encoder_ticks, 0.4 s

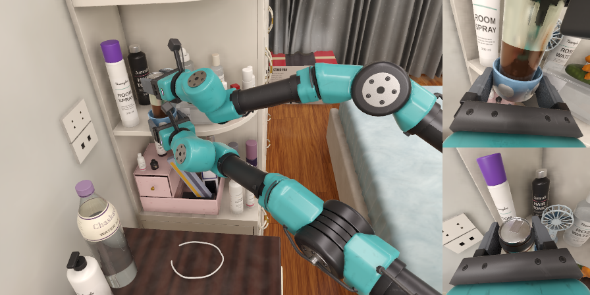R joints -4 54 57 -132 28 -63, 978 -226 1202, 96 -25 -12, -26 -97 0, 55. L joints -25 86 23 -47 -12 28, 961 -217 1079, 81 -58 1, -58 -81 -1, 79. Camera 435 445 1575, 38 -71 -59, -90 -42 -7
2001,2666,2696,543,2367,1331,55,1759,3032,2305,1514,1912,2365,79

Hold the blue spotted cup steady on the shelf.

1991,2674,2641,631,2345,1238,45,1759,3032,2305,1512,1912,2366,71
